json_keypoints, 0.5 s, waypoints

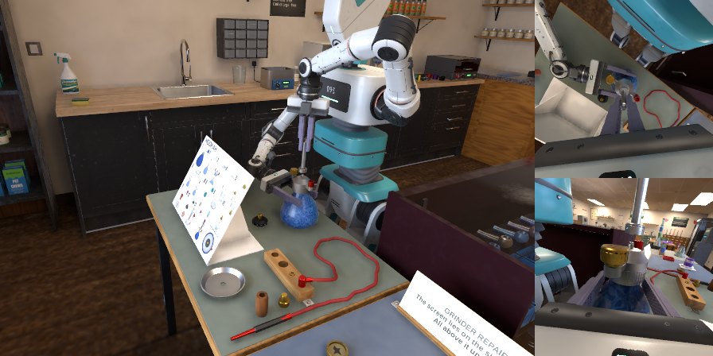R 280 104 101, -37 92 -14, 93 37 0, 86. L 291 82 289, 0 0 -100, -73 69 0, 13. Base. Camera 907 1040 687, -41 -81 -42, -90 43 3
{"right": {"points": [324.7, -6.8, 117.4, 231.3, 83.8, 100.7, 329.5, 123.2, 100.4]}, "left": {"points": [290.4, 82.1, 408.7, 278.9, 93.5, 288.7, 302.8, 70.9, 288.8]}, "base": [0.0, 0.0, 0.000]}

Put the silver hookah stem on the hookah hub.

{"right": {"points": [324.5, -7.7, 114.7, 233.5, 83.8, 97.6, 327.1, 121.3, 97.2]}, "left": {"points": [290.3, 82.0, 404.6, 281.2, 85.6, 284.6, 300.1, 79.0, 284.6]}, "base": [0.1, 0.0, 0.000]}
